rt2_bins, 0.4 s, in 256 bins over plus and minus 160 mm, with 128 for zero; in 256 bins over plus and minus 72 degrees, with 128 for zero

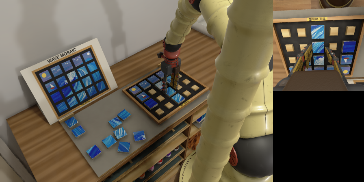R 641 -83 72, 1 -1 -100, -33 94 -1, 53. Base. Camera -160 341 940, 68 -20 -70, -33 -94 -5

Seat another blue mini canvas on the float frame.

0 106 177 143 128 128 153 142 128 128 128
